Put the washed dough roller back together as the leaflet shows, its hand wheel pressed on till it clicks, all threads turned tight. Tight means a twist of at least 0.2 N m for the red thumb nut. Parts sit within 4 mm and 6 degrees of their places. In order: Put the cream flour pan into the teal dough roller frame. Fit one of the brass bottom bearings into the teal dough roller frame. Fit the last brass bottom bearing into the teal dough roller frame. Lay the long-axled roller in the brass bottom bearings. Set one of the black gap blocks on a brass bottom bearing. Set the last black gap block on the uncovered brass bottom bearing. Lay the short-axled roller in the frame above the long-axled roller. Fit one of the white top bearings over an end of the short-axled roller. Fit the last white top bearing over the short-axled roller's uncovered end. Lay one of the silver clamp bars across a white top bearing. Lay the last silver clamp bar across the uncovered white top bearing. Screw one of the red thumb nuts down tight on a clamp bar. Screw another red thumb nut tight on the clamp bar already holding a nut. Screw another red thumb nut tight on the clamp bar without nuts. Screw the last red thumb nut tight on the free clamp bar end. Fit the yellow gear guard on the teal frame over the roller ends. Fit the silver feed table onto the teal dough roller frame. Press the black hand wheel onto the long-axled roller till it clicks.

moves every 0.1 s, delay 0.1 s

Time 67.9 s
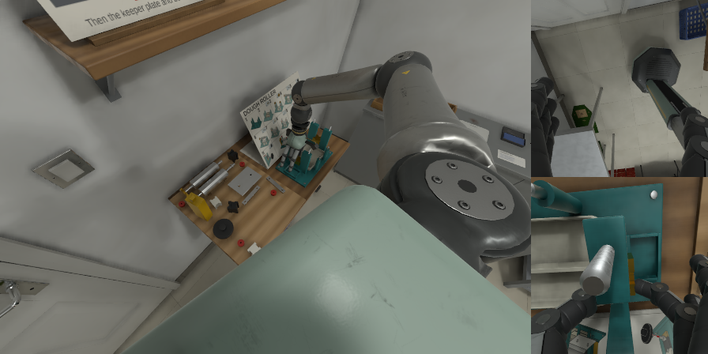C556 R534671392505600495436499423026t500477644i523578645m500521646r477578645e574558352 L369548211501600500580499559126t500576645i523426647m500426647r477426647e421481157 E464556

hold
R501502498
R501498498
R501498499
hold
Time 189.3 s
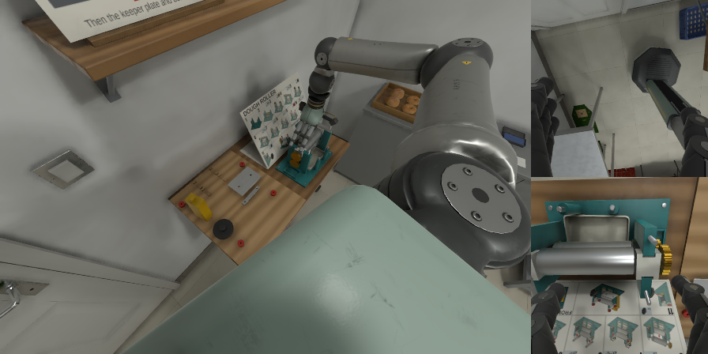C557 R541642394501600502442502419109t500433647i523600631m500560649r477599632e591549343 L369548211501600499580499559126t500576645i523426647m500426647r477426647e421481156 E464556

R466499457m500508498r500504496
R465502458
R464506460r500504496e485499509
R463512464499500500500r500504496
R462518469r500504496
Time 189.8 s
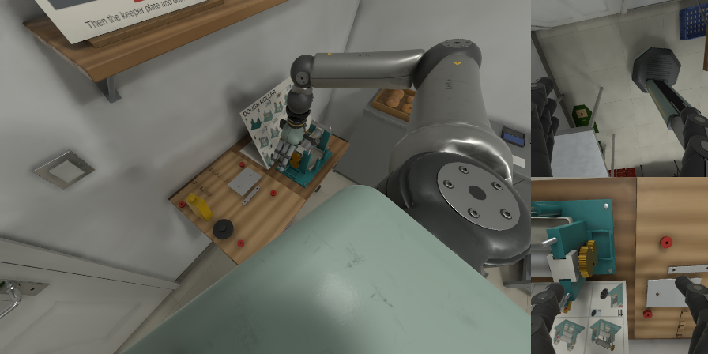C556 R519646370500600501441501419118t500431645i523603629m500567647r477598633e585551347 L369549211501600500580499559126t500576645i523426647m500426647r477426647e420481156 E464556

R463526473
R463530477
R464532480500501500500e461515513
R465532480r500504496e459515511
R464532480e460518508
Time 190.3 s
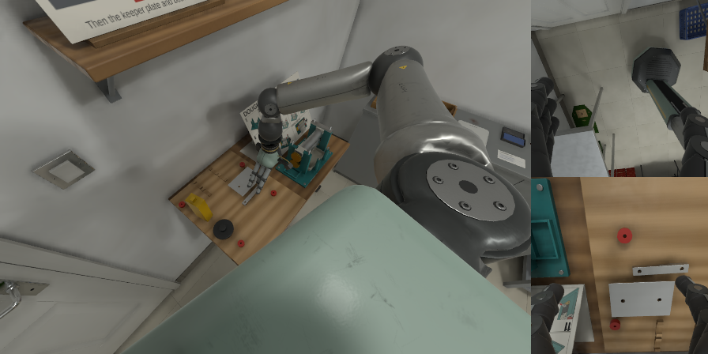C557 R499662358501600501440501420119t500431645i523603629m500567647r477598633e565557354 L369548211501600500581499559126t500576645i523426647m500426647r477426647e421481156 E464556

R464532481499500501500e459520505
R467533483r500507494e461521502
R474531485
R485520490r500504496
hold
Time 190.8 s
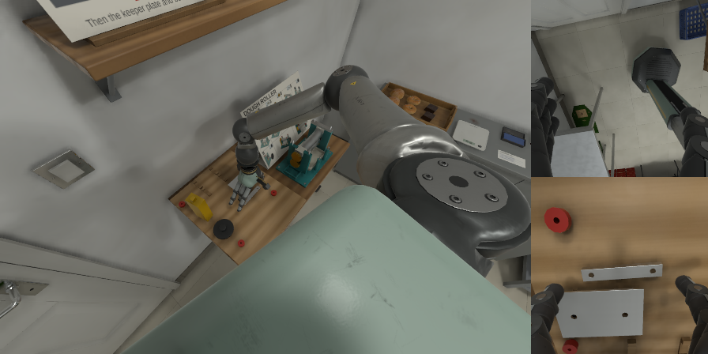C557 R483678349501600500440500420119t500431645i523603629m500567647r477603629e547568355 L369549211501600500580499559126t500576645i523426647m500426647r477426647e422481156 E464556

hold
R502499500r500504497
R501501500r500504496
R501510500501500501500
R501519500r500501499
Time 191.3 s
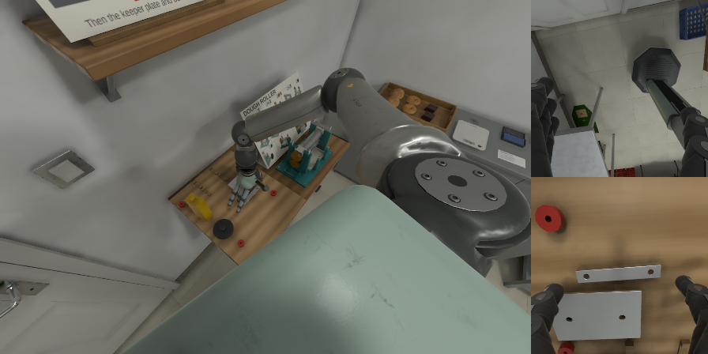C556 R483680350500600500440500420119t500431645i523603629m500567647r477602629e546569355 L369548211501600500580499559126t500576645i523426647m500426647r477426647e421481156 E464556

R501520500501500501500
R501515500
R502508499
hold
hold
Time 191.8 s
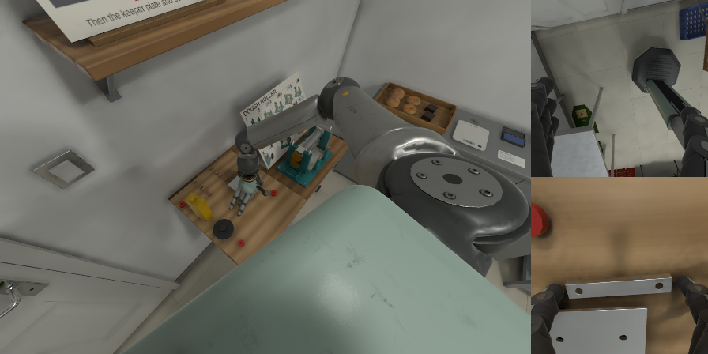C557 R483687349499600501440500420119t500430645i523603629m500567647r477603629e546573353 L369548211501600500580499559126t500576645i523426647m500426647r477426647e421481156 E464556

R501500500
Rt500502500m500499500
R500500500t500505500m500496500
hold
Rt500504500m500495500
Rt500504500m500495500
Rm500495500
Rt500503500m500494500
